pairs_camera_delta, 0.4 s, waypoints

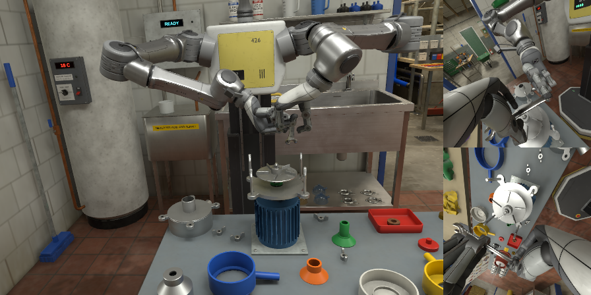R 204 -75 953, 93 6 -36, 8 92 38, 0, tips 17 44 133, 18 54 134, 7 49 68, -12 47 60. L 191 -43 882, 11 87 48, 97 1 -24, 12, tips 16 -31 122, 18 -70 124, 7 -47 80, -11 -44 71. Base. Camera 602, -7 -94 -32

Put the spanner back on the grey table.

R: position x=+0 y=+0 z=+0 rotation rx=-0.1 ry=+0.0 rz=+0.0 thumb thumb_x=+4 thumb_y=+31 thumb_z=-16 index index_x=+6 index_y=-28 index_z=-16 middle middle_x=+0 middle_y=-1 middle_z=+0 ring ring_x=+0 ring_y=-1 ring_z=+0 | L: position x=+0 y=+0 z=+0 grip=-10 thumb thumb_x=+1 thumb_y=-7 thumb_z=+0 index index_x=+1 index_y=+7 index_z=+0 middle middle_x=+0 middle_y=+0 middle_z=+0 ring ring_x=+0 ring_y=+0 ring_z=+0 | base forward=+0 left=+0 turn_left=+0.0
